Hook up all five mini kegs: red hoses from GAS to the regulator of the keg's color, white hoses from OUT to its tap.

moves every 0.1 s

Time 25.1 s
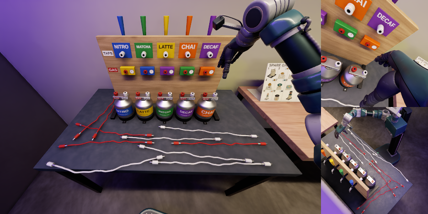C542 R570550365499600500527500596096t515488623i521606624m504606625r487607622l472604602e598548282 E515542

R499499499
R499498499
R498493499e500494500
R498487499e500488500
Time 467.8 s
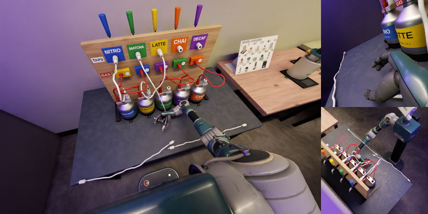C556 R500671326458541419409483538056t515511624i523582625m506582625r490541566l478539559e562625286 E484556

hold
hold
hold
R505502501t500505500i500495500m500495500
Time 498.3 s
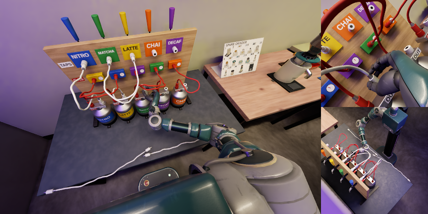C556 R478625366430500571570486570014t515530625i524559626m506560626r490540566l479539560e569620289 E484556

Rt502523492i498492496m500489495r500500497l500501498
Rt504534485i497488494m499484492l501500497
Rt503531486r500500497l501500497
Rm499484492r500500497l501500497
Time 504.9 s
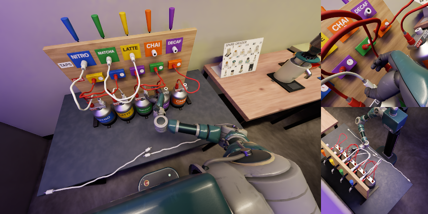C556 R486624360429512570569488572048t515516625i524577626m506580625r490540566l479539559e580616286 E484556

R533484478505491489500m500497500
R534482481506487485500
R533481482506484481500
R532479483506483479500
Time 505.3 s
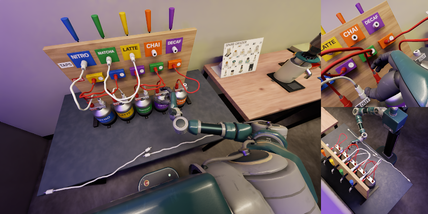C556 R501617351422524557549468581046t515516625i524577626m506577625r490540566l479539559e602597282 E484556

R530477483506482479500
R526478485505483480500
R522478486504486482500
R518477487504487483500
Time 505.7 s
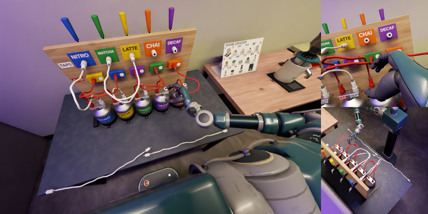C556 R512608344420545540517452586046t515516625i524577626m506577625r490540566l479539559e616568276 E484556

R517476486503486483500
R516470484503485481500
R514464482503483479500
R510462481501483479500e500447463
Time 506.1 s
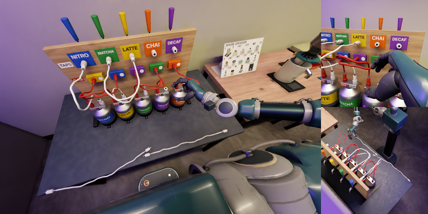C556 R520596336429565525482448584046t515516625i524577626m506577625r490540566l479539559e619540265 E484556

R505464482500485480500
R501470486500488483500
R498476489500491486500
R495476489499491487500
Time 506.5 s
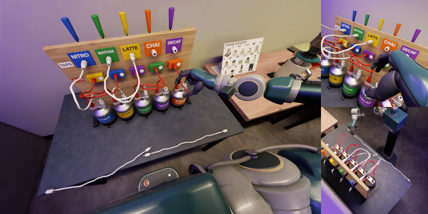C556 R523584330443581514456456579046t515516625i524577626m506577625r490540566l479539559e617525254 E484556

R493472487499490486500
R491468486499489484500e496490498
R488467485498489482500e495488506
R486471486497490483500e493488513
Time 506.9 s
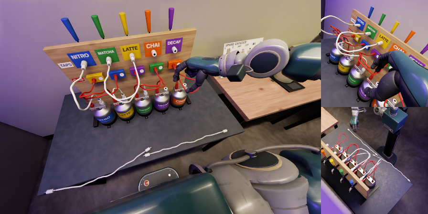C556 R520571323466594503434473570046t515516625i524577626m506577625r490540566l479539559e615519253 E484556

R485475487497491485500e490485516
R481478487497491485500e482473518
R475481486496491484500e471460519
R468493488496491483500e459452524
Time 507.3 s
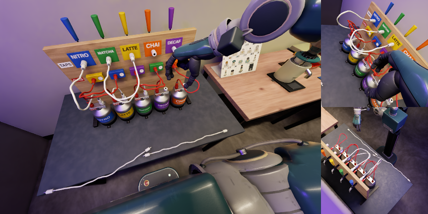C556 R514561317490599495421495561046t515516625i524577626m506577625r490540566l479539559e605505261 E484556

R463507491496491482500e452456533
R462521494495492483500e451470544
R464529496495493485500e454485549
R470527494497495490500e463495542
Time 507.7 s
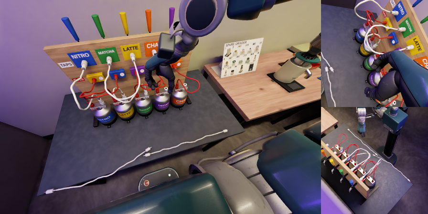C556 R500569314517598488416521550046t515516625i524577626m506577625r490540566l479539559e584490279 E484556

R476520491498498495500e475501531
R486508487499499498500e490503516
R494499487e500503505
R498497491e503502501
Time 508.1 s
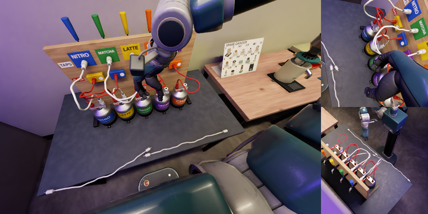C556 R493574310523596486416527548046t515516625i524577626m506577625r490540566l479539559e577490287 E484556

Re502502501
hold
hold
hold
